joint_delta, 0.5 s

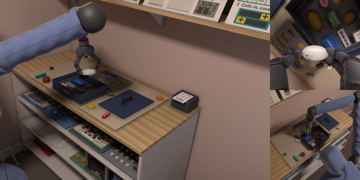R joints 122 32 -110 118 -70 12 22, 703 -81 120, 18 8 -98, -88 45 -13, 78, tips 0 -53 177, 15 46 178, -15 48 178. Torso joints 497. Base. Camera 12 -1432 782, 55 69 -47, 80 -59 7

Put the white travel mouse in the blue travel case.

R575494399553489492905485t500517498i500486498m500487499 B500500500
